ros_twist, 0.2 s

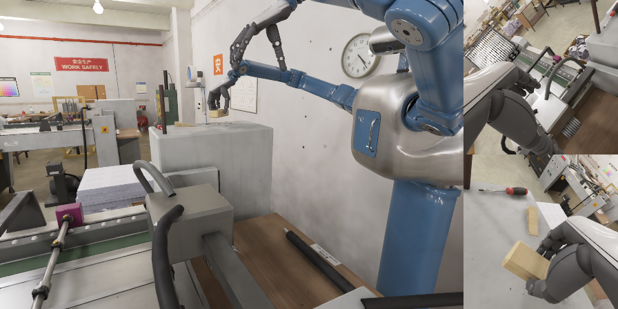R 796 -485 1582, 0 0 -100, 88 -48 0, 54, tips 22 29 176, 29 105 178, 6 104 178, -18 104 173, -39 102 155. L 652 120 1787, 0 0 -100, -100 0 0, 136, tips 21 16 175, 30 -148 177, 6 -149 178, -18 -150 173, -40 -147 146. Camera 785 1017 1725, -4 -96 -27, -100 4 -1

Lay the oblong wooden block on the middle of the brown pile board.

right_twist: {linear: {x: -0.002, y: 0.001, z: 0.002}, angular: {x: 0.00, y: 0.00, z: 0.00}}
right_gripper: {position: 0.040}
right_thumb: {thumb_x: 0.000, thumb_y: 0.000, thumb_z: 0.000}
right_index: {index_x: 0.000, index_y: 0.000, index_z: 0.000}
right_middle: {middle_x: 0.000, middle_y: 0.000, middle_z: 0.000}
right_ring: {ring_x: 0.000, ring_y: 0.000, ring_z: 0.000}
right_little: {little_x: 0.000, little_y: 0.000, little_z: 0.000}
left_twist: {linear: {x: 0.000, y: 0.000, z: 0.000}, angular: {x: 0.00, y: 0.00, z: 0.00}}
left_gripper: {position: 0.136}
left_thumb: {thumb_x: 0.000, thumb_y: 0.000, thumb_z: 0.000}
left_index: {index_x: 0.000, index_y: 0.000, index_z: 0.000}
left_middle: {middle_x: 0.000, middle_y: 0.000, middle_z: 0.000}
left_ring: {ring_x: 0.000, ring_y: 0.000, ring_z: 0.000}
left_little: {little_x: 0.000, little_y: 0.000, little_z: 0.000}
